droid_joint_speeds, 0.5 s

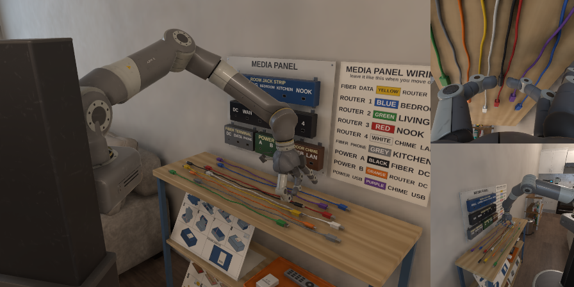R joints 12 70 -48 86 -112 -51 142, 491 -469 29, -5 -17 -98, 91 -42 3, 16, tips 0 -22 157, 30 124 158, 0 18 159, -30 123 158. Torso joints 807. Base. Camera -561 -465 582, 92 23 -33, 23 -97 -3

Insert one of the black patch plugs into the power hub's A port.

[0.03, 0.08, 0.03, -0.05, 0.03, 0.04, -0.03, 0.90, 0.000, -0.004, 0.004, 0.000, 0.007, -0.006, 0.000, 0.012, 0.007, 0.000, 0.011, -0.007, 0.000, 0.000, 0.000, 0.000]
